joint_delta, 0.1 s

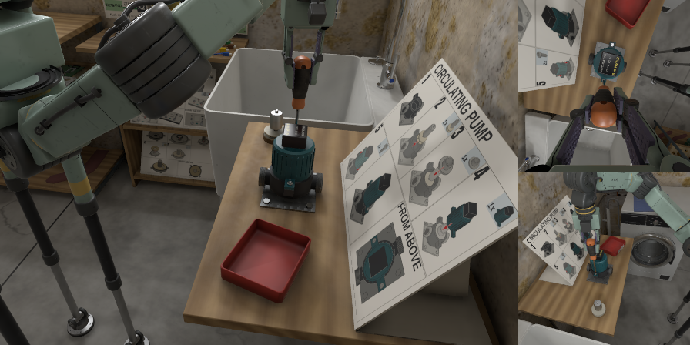R joints 13 121 -72 87 -58 107 145, 595 297 235, 0 0 -100, -88 -48 0, 31. Torso joints 603. Base. Camera 790 -364 511, -31 74 -60, 92 40 2

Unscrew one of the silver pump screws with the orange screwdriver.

R481456539500457539224490 B500500500
